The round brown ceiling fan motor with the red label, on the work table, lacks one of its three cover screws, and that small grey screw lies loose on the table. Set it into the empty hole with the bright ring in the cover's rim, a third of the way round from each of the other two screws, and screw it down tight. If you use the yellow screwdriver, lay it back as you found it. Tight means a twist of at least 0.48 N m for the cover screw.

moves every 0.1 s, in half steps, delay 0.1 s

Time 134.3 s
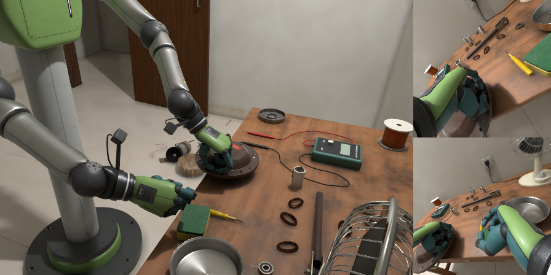C530 R495623407554550568579497439005t518533607i518561608m506544574r490540566l478539559e382575431 L514639444508600497406508533003t518468607i521443608m506457570r490460563l478460557e462563531

L498500501502464499500t500499499i500502499
L498500501502486499500t501497498i501504497m500500499r500500498l500499499
Lm500500497l500500498
Lt501496498i501505497r500500497l500500498
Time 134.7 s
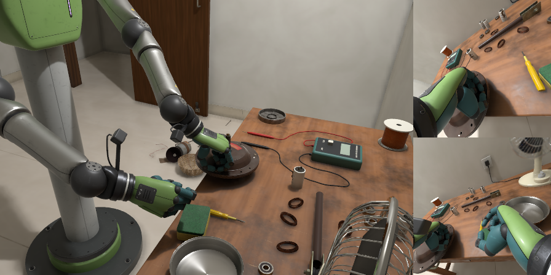C530 R495623407554550568579497439005t518533607i518561608m506544574r490540566l478539559e382575431 L514638444509600499401509506000t517466606i519446608m507457574r490460566l479461559e451559518

L500500500500518500500t500495498i501506497m500500497r500500497l500500498
L500500500500538500500m500500497l500499498
L500500500500546500500t501494497i502507496r500499498l501499498
L500500500500556500500t501493497i502508496m500500497r500499498l500499498e550508565
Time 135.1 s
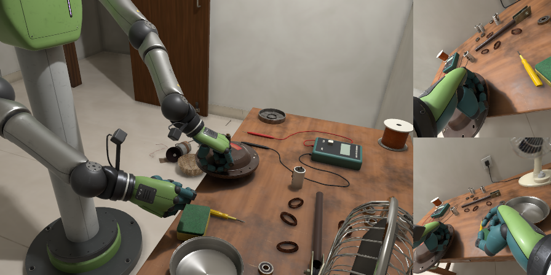C530 R495623407554550568579497439005t518533607i518561608m506544574r490540566l478539559e382575431 L514638444508600498402509519000t518465606i519446609m507457570r490460562l479461557e457562525

L499502498500568500500i501509495l500499498e551502566
L499500498500574500500t501492496m500499498r499499498e541496555
L499502498500574500500t501491496i501510494m500499498r499499498l500500498e533492540
L500502500498558501500t500496498i501505497m500500499r500500499l500500499
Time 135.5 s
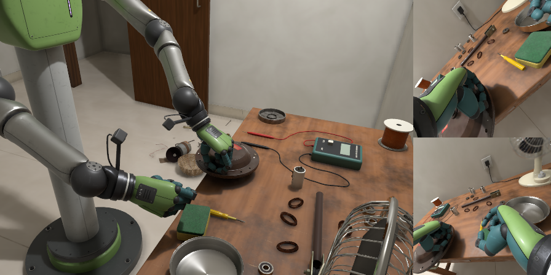C530 R495623407554550568579497439005t518533607i518561608m506544574r490540566l478539559e382575431 L514638444507600495422508562000t518465606i519446609m507456567r490459560l478459554e467563538

L500500500498528501500t499500500i501500500m500501501r501501501l500500501
L498502501500492500500t499501500i499499500
L501502502500458500500t499502500i499498500r500500501
L501502502500438500500t500504500i500497500
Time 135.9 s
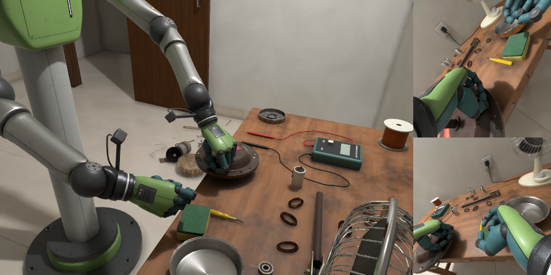C530 R495623407554550568579497439005t518533607i518561608m506544574r490540566l478539559e382575431 L514638444506600494434509574000t518465606i520445609m507457567r491459560l478459555e468563540

L500500500500430500500t500504500i499497500
L500500500500426500500t500495500i500502499m499500507r500501506l501502505
L498500501500432500500t500495500i500502499
L498500499499438498500
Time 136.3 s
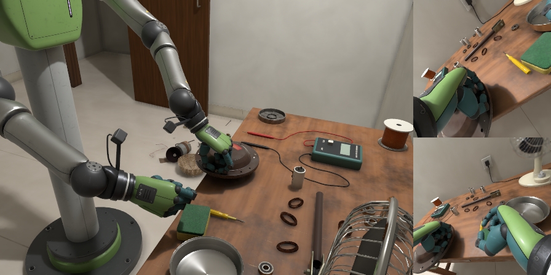C530 R495623407554550568579497439005t518533607i518561608m506544574r490540566l478539559e382575431 L514639444508600497405508531000t517466607i519444609m506457571r491460563l479461557e459563528

L500500500501456498500t501501499i500502499
L500500500502478499500t501498498i500504498m500499499r500499499l500500499
L501498502502492499500m500500497r500500497l500500498
L499500502500496500500t501497498i501504498l500500497
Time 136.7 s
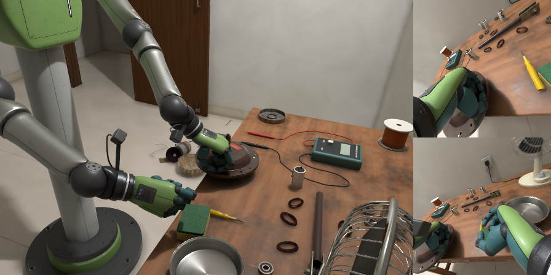C530 R495623407554550568579497439005t518533607i518561608m506544574r490540566l478539559e382575431 L514638444509600499401509506000t518465606i519446608m506457573r491460565l479461559e451560518

L500500500500508500500t500496498i501505498m500500497r500500497
L500500500500528500500t500495498m500500497r500500497l501499497
L500498500500542500500m500500497e557518567
L502498499500550500500i501506497m500500497r500500497l501499498e556504565
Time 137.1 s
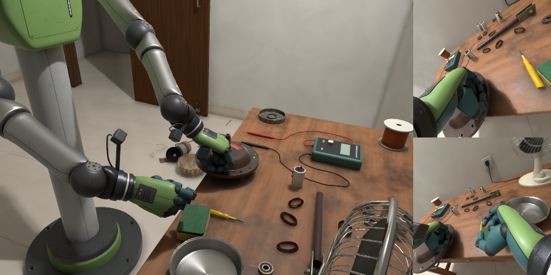C530 R495623407554550568579497439005t518533607i518561608m506544574r490540566l478539559e382575431 L514638444509600498402509519000t518465606i519446608m506457569r491460561l479461556e458563527

L501500498500564500500t500494497i501507496m500500497l500500498e553500566
L501500498500574500500m500500497r499500497l500500498e548498563
L500500500500574500500r499499498l500499498
L500500500500568500500t500495497i501505497m500499499r500499499l500499499
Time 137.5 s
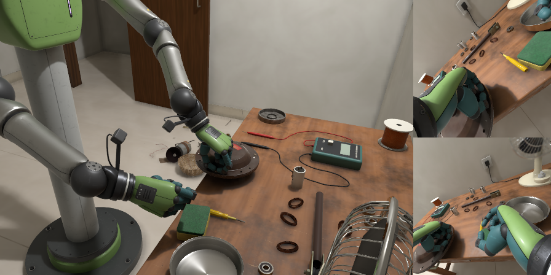C530 R495623407554550568579497439005t518533607i518561608m506544574r490540566l478539559e382575431 L514638444508600496418509556000t518465606i519446608m506457566r491460559l479460553e466563537

L500500500498544501500t500498499i500502499m500500501r500500501l500500501
L500500500498512501500t500501500i500499500
L501500502501476502500t500502500r500501501
L501500502500446500500t500503500i500498500
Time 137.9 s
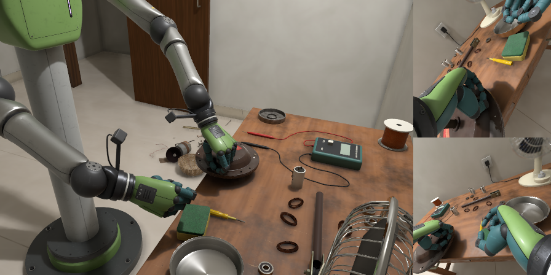C530 R495623407554550568579497439005t518533607i518561608m506544574r490540566l478539559e382575431 L514638443506600493440509579000t519465606i519445608m506457566r490460559l479460553e470562541

L498500501500432500500t500504500i500497500
L498500499500426500500t500505501i499492500m500500502r500500502l500500502
L499498498499428498500t499502500m500501504r500499504l500500503
L498500501499436498500t499500500m500500506r500500504l500500503
